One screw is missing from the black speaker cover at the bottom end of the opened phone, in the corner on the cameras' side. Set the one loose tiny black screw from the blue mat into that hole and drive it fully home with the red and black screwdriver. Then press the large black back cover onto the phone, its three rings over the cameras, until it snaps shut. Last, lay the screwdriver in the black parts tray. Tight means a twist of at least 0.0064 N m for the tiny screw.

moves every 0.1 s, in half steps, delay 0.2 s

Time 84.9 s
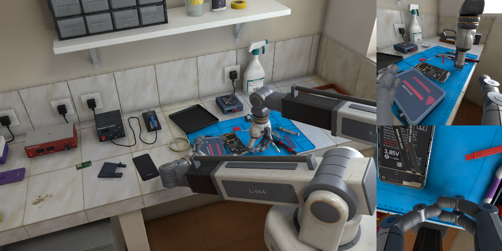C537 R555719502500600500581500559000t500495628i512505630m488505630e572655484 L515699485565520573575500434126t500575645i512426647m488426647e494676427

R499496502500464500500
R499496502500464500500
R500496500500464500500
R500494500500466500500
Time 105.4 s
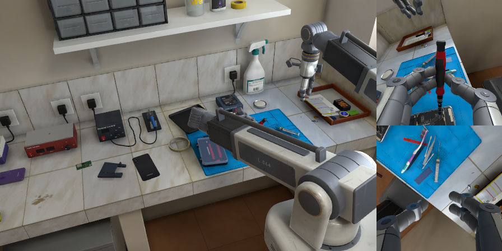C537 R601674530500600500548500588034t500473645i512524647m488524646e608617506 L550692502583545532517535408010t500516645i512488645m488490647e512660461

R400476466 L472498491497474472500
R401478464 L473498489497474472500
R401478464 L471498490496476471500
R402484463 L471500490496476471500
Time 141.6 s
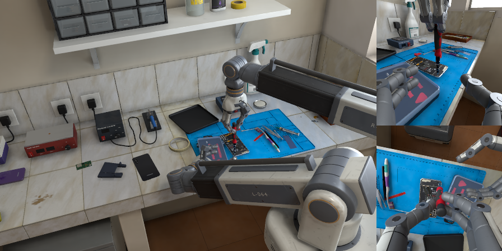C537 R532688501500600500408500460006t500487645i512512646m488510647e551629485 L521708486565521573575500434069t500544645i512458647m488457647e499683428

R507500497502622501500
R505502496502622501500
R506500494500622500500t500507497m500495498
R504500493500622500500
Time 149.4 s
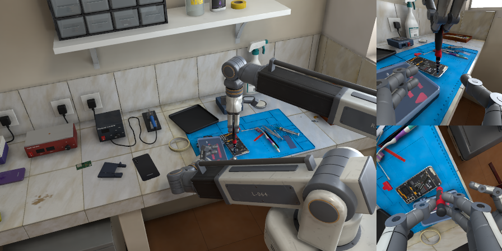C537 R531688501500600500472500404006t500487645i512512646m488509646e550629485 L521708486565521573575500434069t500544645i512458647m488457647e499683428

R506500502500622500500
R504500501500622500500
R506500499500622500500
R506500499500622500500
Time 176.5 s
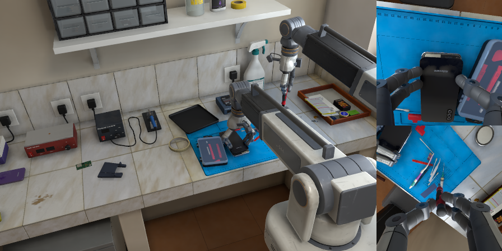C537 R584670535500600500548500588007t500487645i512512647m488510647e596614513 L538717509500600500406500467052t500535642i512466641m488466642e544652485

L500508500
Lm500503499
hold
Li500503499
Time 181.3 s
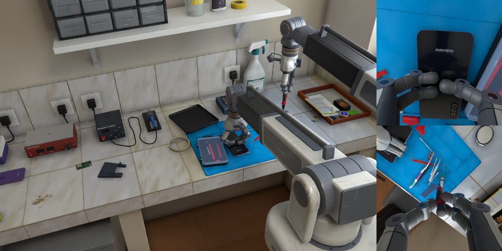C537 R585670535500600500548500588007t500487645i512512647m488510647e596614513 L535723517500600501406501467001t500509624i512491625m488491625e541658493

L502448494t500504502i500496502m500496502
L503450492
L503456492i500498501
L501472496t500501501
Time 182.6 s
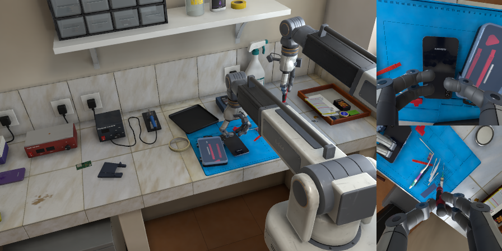C537 R584670535500600500548500588007t500487645i512512647m488510647e596614513 L534709515500600500406500467013t500515630i512486630m488486630e541647492

R488500499504502505500 L438440456t500512500i500488500m500488500
R477502502506502509500 L427450448t500519502i500480504m500480504
R458504505512502515500 L419462445t500520508i500480508m500480508
R442508507514504522500 L415470443t500513507
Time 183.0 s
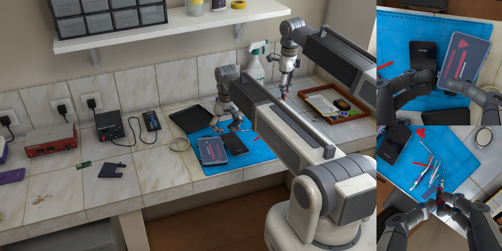C537 R583671536498600501549500587007t500487645i512512647m488510647e595614513 L523698508500600500406501467026t500522630i512479631m488479631e533638485

R431512509518504527500 L414474442499500502500
R426514510521504529500 L415476440
R424514509520504531500t500507497i500493496m500496498 L415476443
R424512509520506531500i500492496m500495498 L415474443
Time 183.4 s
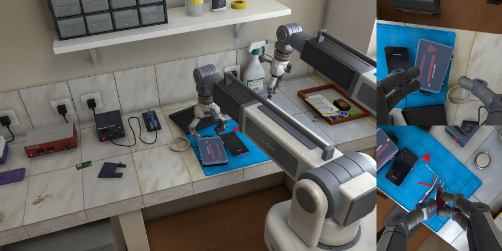C537 R569673538482598512551498586007t500487645i512512647m488510647e593617509 L505692496500600500406500467059t500538637i512463638m488462638e519632475

R423514511520506531500t500508497 L414474442
R421514509520504531500 L417476441t500501500
R423514511522504532500 L422476445
R423514511522504532500 L428478449
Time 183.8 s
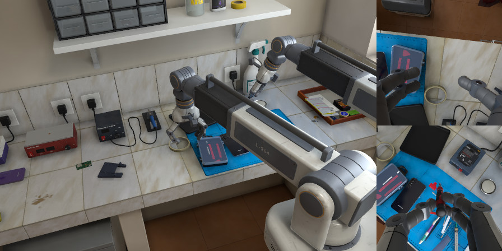C537 R552676541463589527555498584006t500487645i512511646m488510647e589624504 L487687484500600500406500467059t500538637i512462638m488462638e504628465

R423516511520506531500 L444482462
R420516511520506531500 L464488475
R418522514520504531500 L485492487
R414528519520504531500
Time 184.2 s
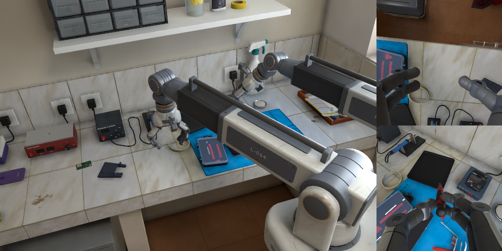C537 R537679543448576539558498582006t500487645i512511646m488510647e584634499 L474684476500600500406500467060t500539637i512462638m488462638e491625457

R414536527516504526500 L501498498
R417542533514502519500
R430548539509502511500
R443550538
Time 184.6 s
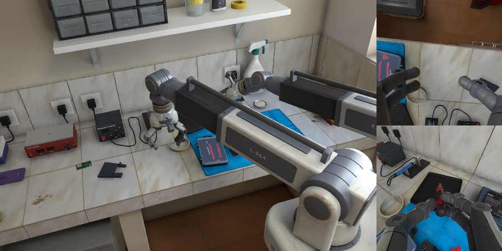C537 R516686549435557550561500579006t500487645i512511646m488510647e574648498 L472683474500600500406500467060t500539637i512462638m488462638e489625456

R460540531
R474524521
R489510509
hold
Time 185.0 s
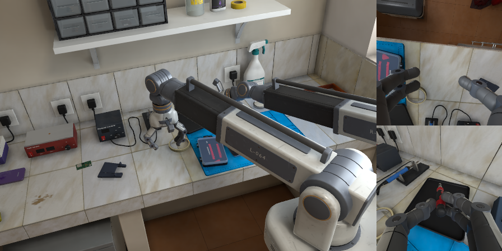C537 R505695557433553552561500579006t500487645i512511646m488510647e563659505 L471684474500600500406500467060t500539637i512462638m488462638e489625456

R502496497
hold
hold
hold
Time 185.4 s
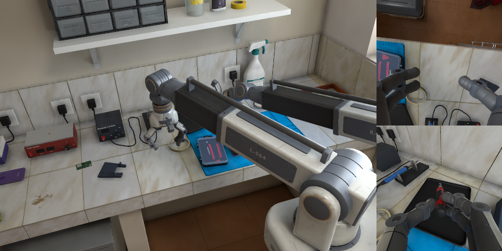C537 R504697557433553552561500579006t500487645i512511646m488510647e561661506 L472684474500600500406500467060t500539637i512462638m488462638e489625456

L504496498
hold
hold
L503496499
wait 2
R501510498
R501522498
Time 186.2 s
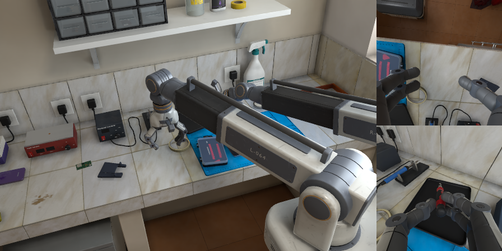C537 R504697557433553552561500579006t500487645i512511646m488510647e561661506 L472683474500600500406500467060t500539637i512462638m488462638e490625456

R503534499
R503538499
R503540499
R501538498
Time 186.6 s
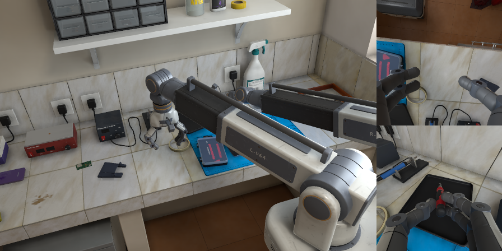C537 R504702557433553552561500579006t500487645i512511646m488510647e561665506 L472683474500600500406500467060t500539637i512462638m488462638e490625456

R501538498
R501536498
R501530498t500507497i500494498
R503524499t500506497i500495499m500496498
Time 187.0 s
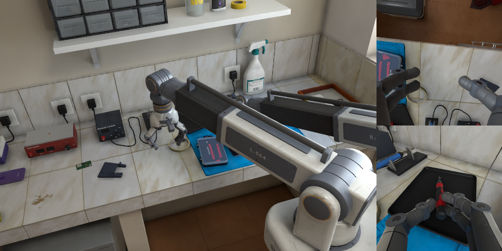C537 R504711558433553552561500579006t500487645i512511645m488510647e561672507 L472683474500600500406500467060t500539637i512462638m488462638e490625456

R501518498t500506498
R502516497t500504498i500496499m500497498
R502514497t500502500i500499500m500499500
Rt500499500i500501500m500501500
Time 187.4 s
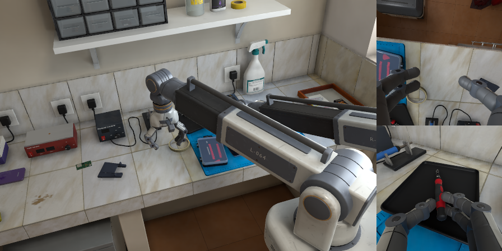C537 R504715558433552553562500579007t500487645i512511645m488510647e561677507 L472683474500600500406500467060t500539637i512462638m488462638e490625456

Rt500498500i500503500m500502500
Rt500497499i500504500m500504500
Rt500496500i500505501m500506501
Rt500496500i500507501m500510501
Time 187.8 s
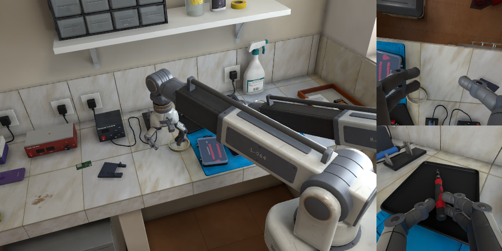C537 R504715558433552553562499579010t500485645i512512645m488510646e561678507 L472683474500600500406500467060t500539637i512462638m488462638e490625456

Ri500504501m500511501
Ri500502501m500511502
Rm500510502
Rm500509503
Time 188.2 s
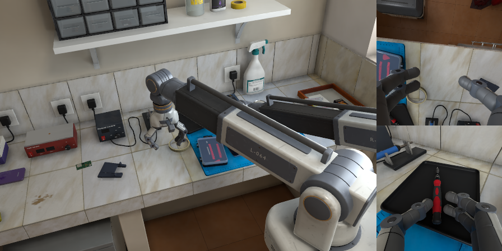C537 R504716558433552553561499579019t500481645i512518646m488515645e561678507 L472683474500600500406500467060t500539637i512462638m488462638e490625456

hold
Rt500501500
R504510498t500495500i500505500m500515503
R512500493t500493500i500507500m500518503
R521488487t500494500m500519503
R533466479m500516502
R541444472m500503500
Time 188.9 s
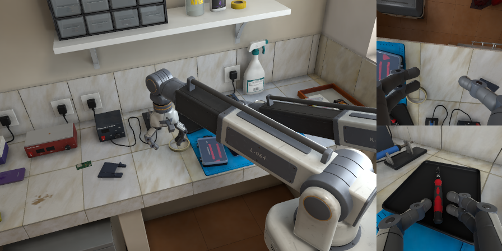C537 R504716557433552553561499579028t500477645i512522647m488522646e561678506 L472683474500600500406500467060t500539637i512462638m488462638e490625456

R551438467m500493499
R557442469m500490499
R570446468
R582446468
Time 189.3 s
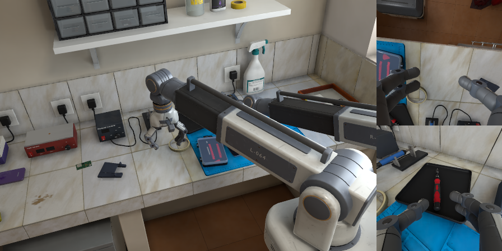C537 R512707552433553552561500579038t500474645i512525647m488533647e569669501 L472683474500600500406500467060t500539637i512462638m488462638e490625456

R592450468
R595452470
R595454470
R593454469
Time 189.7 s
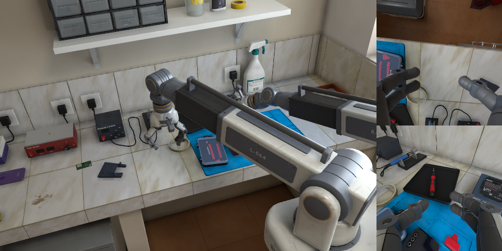C537 R529696545433553552561500579035t500474645i512525647m488526647e584660493 L472683474500600500406500467060t500539637i512462638m488462638e490625456

R589456471
R583460474
R564468480
R542478488 L501498498
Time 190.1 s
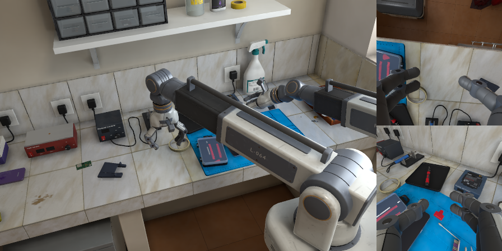C537 R548687539433553552561500579034t500474645i512525647m488526647e602652485 L472683474500600500406500467060t500539637i512462638m488462638e490625456

R519490493
R507496497
hold
hold
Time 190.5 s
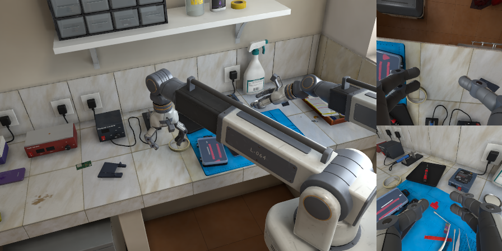C537 R558683536433553552561500579034t500474645i512525647m488526647e611648482 L472683474500600500406500467060t500539637i512462638m488462638e490625456

hold
hold
hold
hold
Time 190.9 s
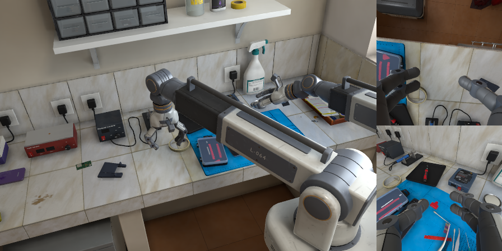C537 R558683536433553552561500579034t500474645i512525647m488526647e611648482 L472683474500600500406500467060t500539637i512462638m488462638e490625456

hold
hold
hold
hold
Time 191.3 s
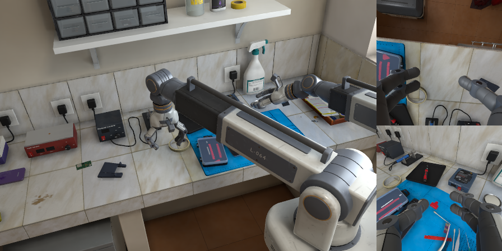C537 R558683536433553552561500579034t500474645i512525647m488526647e611648482 L472683474500600500406500467060t500539637i512462638m488462638e490625456

done
